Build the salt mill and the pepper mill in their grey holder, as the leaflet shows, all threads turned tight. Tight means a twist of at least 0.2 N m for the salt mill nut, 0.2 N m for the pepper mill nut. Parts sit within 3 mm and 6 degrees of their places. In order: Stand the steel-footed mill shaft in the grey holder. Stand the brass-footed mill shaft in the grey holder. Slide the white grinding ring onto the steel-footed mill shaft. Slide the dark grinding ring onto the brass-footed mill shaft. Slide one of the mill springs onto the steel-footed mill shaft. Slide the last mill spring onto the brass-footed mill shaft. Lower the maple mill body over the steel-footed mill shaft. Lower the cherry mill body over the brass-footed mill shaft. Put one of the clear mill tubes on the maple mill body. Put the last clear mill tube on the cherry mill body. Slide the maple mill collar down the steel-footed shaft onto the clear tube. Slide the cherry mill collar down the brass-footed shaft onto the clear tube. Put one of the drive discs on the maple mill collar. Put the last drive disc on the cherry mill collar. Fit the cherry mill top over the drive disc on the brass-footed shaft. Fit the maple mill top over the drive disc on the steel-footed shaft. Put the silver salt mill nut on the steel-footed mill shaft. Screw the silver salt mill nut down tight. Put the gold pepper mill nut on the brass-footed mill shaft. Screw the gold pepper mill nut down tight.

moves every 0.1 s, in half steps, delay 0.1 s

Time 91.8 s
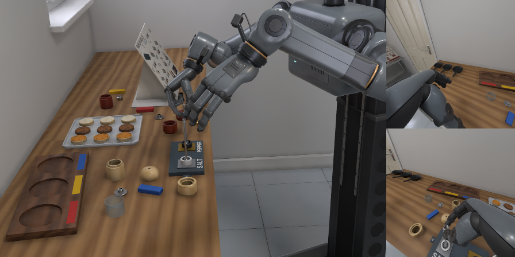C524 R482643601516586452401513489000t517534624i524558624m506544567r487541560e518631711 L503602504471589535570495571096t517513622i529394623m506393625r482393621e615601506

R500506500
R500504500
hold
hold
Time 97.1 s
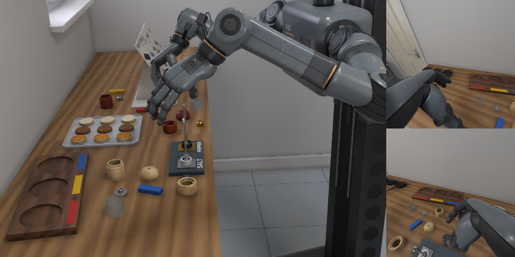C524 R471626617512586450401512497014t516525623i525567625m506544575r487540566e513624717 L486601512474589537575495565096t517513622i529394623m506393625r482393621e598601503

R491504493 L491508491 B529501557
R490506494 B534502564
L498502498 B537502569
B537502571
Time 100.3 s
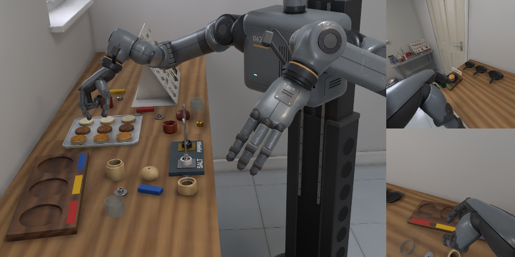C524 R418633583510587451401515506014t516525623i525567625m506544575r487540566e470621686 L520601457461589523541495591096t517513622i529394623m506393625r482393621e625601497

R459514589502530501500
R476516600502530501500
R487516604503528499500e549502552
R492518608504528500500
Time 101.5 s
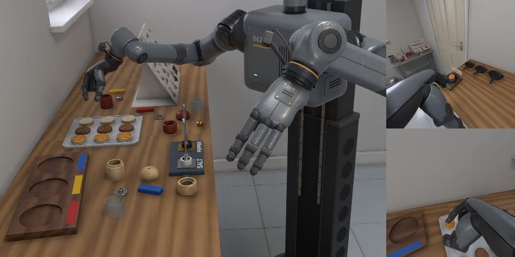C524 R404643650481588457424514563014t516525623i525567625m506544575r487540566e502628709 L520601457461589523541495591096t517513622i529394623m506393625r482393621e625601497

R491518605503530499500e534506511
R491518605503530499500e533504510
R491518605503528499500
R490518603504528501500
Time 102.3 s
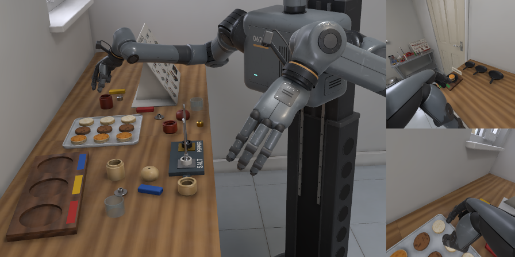C524 R399651696467590471457513589014t516525623i525567625m506544575r487540566e512629711 L520601457461589523541495591096t517513622i529394623m506393625r482393621e625601497

R491518605502528501500e497498501
R489516605503528499500e490496498
R489518600503528499500e485494499
R490518603503528499500e482494498
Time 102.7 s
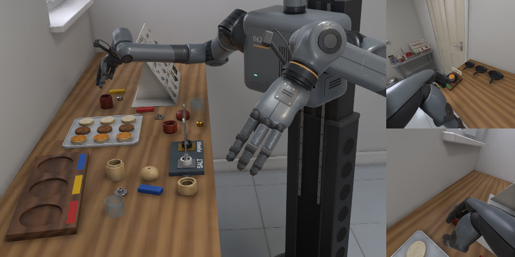C524 R397655719462590479476512596014t516525623i525567625m506544575r487540566e510628711 L520601457461589523541495591096t517513622i529394623m506393625r482393621e625601497

R490516603504528501500e475492497
R488516602504528501500e472490496
R490518603503528499500e464488493
R490520596502528501500e457488490
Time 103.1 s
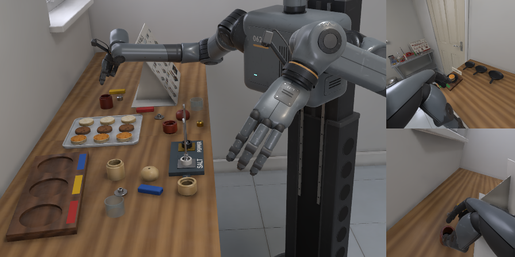C524 R394659742459590489497511599014t516525623i525568625m506544575r487540566e504626710 L520601457461589523541495591096t517513622i529394623m506393625r482393621e625601497

R489530588502528501500e454488485
R492550563504528500500e456498480
R495564537504526500500e460508475
R497562514502520501500
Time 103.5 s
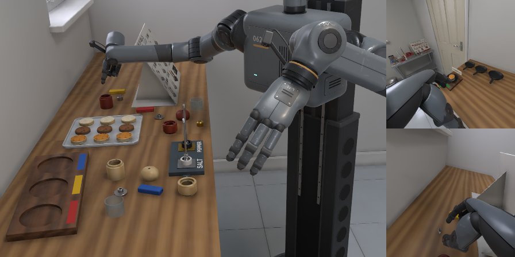C524 R392667759458591499518510598014t516525623i525568625m506544575r487540566e495625706 L520601457461589523541495591096t517513622i529394623m506393625r482393621e625601497

R497550501502512501500
R501532498
R501514498
hold
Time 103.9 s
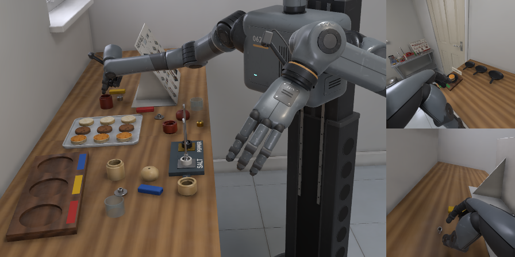C524 R392676761458591503525509596014t516525623i525568625m506544575r487540566e492628703 L520601457461589523541495591096t517513622i529394623m506393625r482393621e625601497

hold
hold
R493508502
R487514506
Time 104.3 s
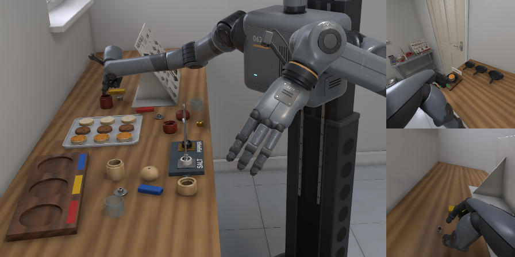C524 R391677761458591503525509596014t516525623i525568625m506544575r487540566e491628703 L520601457461589523541495591096t517513622i529394623m506393625r482393621e625601497

R480520508
R481526506
R486526503
R493522502
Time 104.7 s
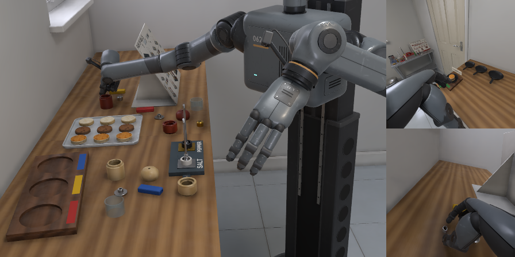C524 R388682762458591503525509596014t516525623i525568625m506544575r487540566e484627698 L520601457461589523541495591096t517513622i529394623m506393625r482393621e625601497

R497518501
R500512500
hold
R500502500
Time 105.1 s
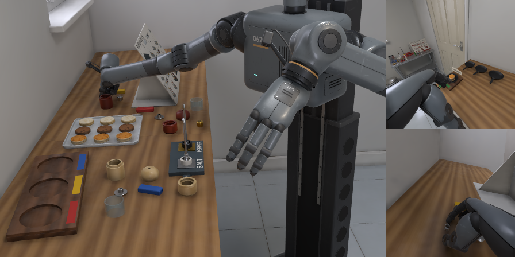C524 R387685762457590503525509596014t516525623i525567625m506544575r487540566e483627696 L520601457461589523541495591096t517513622i529394623m506393625r482393621e625601497

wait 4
Rt501504500i500496500
hold
Ri499495500
Rt500503501i500495500
Ri500495500
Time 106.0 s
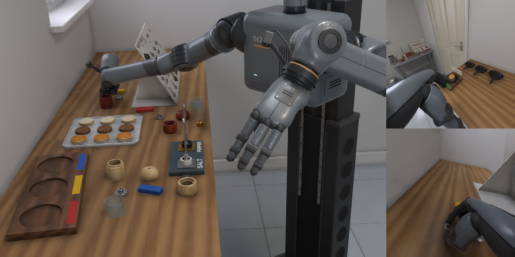C524 R388685762458590503525509596007t517529623i525563625m506544575r487540566e483627696 L520601457461589523541495591096t517513622i529394623m506393625r482393621e625601497

Rt500503500i500494500
Rt500505500i500494500
Rt500506500i500494500
Rt500501499i500498499
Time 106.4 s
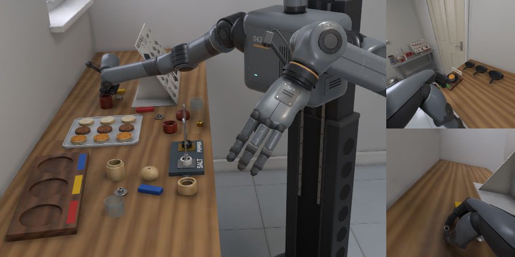C524 R387685762457590503525509596002t517532624i524557626m506544575r487540566e483627696 L520602456461589523541495591096t517513622i529394623m506393625r482393621e625601497

Rt500505498i499495498m500500499
Rt500509497i499491496m500500497r500500498
Rt501512497i499490496r500500497
Rm500500497
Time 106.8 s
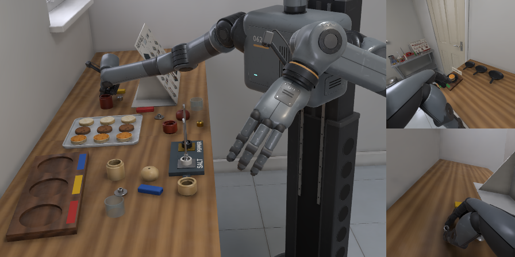C524 R387685762457590503525509596001t517532624i524556625m506544573r487540565e483627696 L520602457461589523541495591096t517513622i529394623m506393625r482393621e625601497

Rm500500497r500500497
R501502503i499491497m500500497r500500497
Rm500500497
Rm500500497r500500497
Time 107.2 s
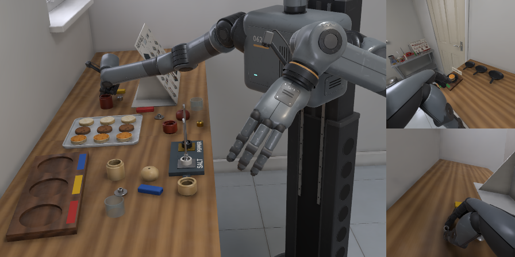C524 R387685762457590503525509596000t516533624i524556625m506544569r487541561e483627696 L520602457461589523541495591096t517513622i529394623m506393625r482393621e625601497

R500500500
R500496500m500500497r500501497
R500484500t502509498i499492497m500500497
R499466502500498500500t502505499i499495498m500501498
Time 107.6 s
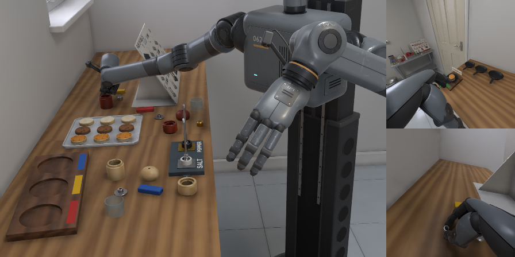C524 R387684762458591503525509596000t516533623i524556625m506544566r487541558e484627697 L520601457461589523541495591096t517513622i529394623m506393625r482393621e625601497

R502452494500490500500i500496498m500501500r500501500
R502440482500482500500t502505499m500500502r500500501
R509442459500474500500i499495498r500500502e561496544
R512454432500468500500t502506498i499493498r500500501e568504540
